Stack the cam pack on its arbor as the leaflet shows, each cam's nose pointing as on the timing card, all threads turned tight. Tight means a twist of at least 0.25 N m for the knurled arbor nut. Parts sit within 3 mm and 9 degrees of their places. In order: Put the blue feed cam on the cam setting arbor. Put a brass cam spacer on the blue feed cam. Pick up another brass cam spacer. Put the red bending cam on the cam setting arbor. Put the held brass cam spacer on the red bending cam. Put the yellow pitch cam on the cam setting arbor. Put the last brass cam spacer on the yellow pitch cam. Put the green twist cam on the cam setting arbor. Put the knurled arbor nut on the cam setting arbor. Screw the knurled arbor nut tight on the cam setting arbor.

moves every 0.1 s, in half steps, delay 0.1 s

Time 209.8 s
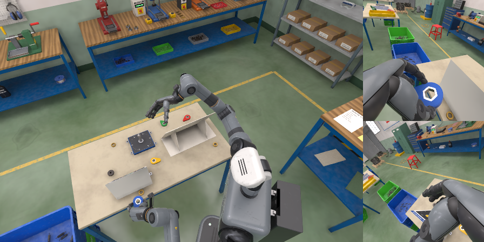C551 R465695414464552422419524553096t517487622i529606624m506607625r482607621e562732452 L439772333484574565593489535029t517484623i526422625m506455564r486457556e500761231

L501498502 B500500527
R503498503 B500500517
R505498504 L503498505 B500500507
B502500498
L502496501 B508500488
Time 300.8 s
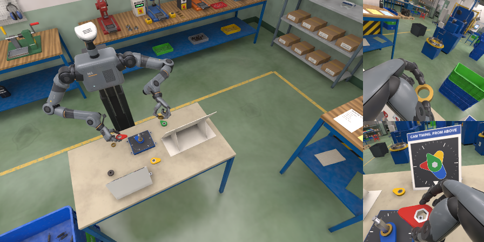C551 R377814470563573527527512404030t517516623i526579625m506545564r486542557e254772507 L465749463476557422403487520019t518478608i526430609m506455567r487458559e466744592

B499500554
R496498499 B499500546
L496498501 B500500537
L496498499 B500500527
B500500517
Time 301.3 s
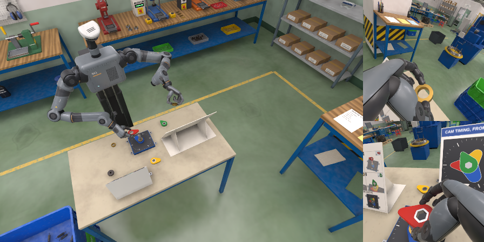C551 R397814480556573538545512412030t517516623i526579625m506545564r486542557e269772492 L485749490492557419401487501019t517478608i526430609m506455567r487458559e460744617

R497500497 L497500495
hold
hold
hold
hold
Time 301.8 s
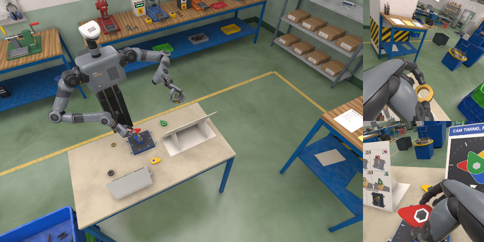C551 R400814481555573540548512413030t517516623i526579625m506545564r486542557e271772490 L487749494494558418401487498019t517478608i526430609m506455567r487458559e459744620

hold
R518512503501504496500
R536526505504506493500
R536534507504506495500
R524538505501506496500
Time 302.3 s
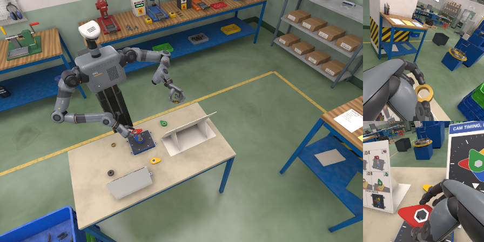C551 R403817482558571540546512412030t517516623i526579625m506545564r486542557e274776492 L487749494494558418401487498019t517478608i526430609m506455567r487458559e459744620

R511536503
R501528502
R498522501
R498520499
R500518500
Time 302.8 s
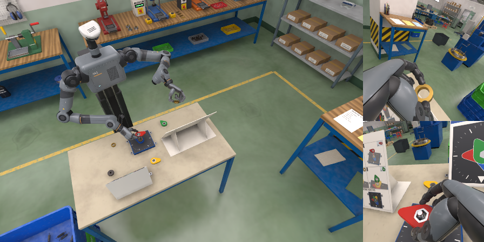C551 R407826482560570539544512411030t517516623i526579625m506545564r486542557e278781498 L487749494494558418401487498019t517478608i526430609m506455567r487458559e459744620

R500516500 Lt502498500
R498510499
hold
hold
R498512499
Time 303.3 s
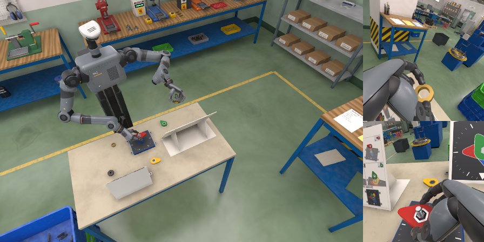C551 R407830482560570539544512411030t517515623i526579625m506545564r486542557e279782499 L487749494494558418401487498019t518479608i526430609m506455567r487458559e459744620

R498526499e505504504
R500534500e507506504
R500534500e510508509
R500530500
R500526500
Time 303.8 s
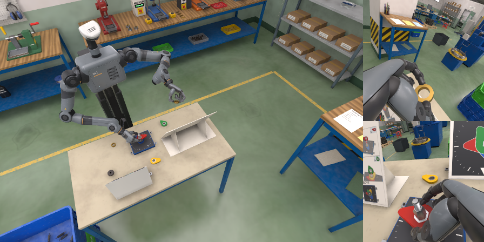C551 R407837482560570539544512411030t517515623i526579625m506545564r486542557e280783501 L487749494494558418401487498019t519479608i526430609m506455567r487458559e459745620

R500516500
hold
hold
hold
R500502500500496500500t501510499i499490499
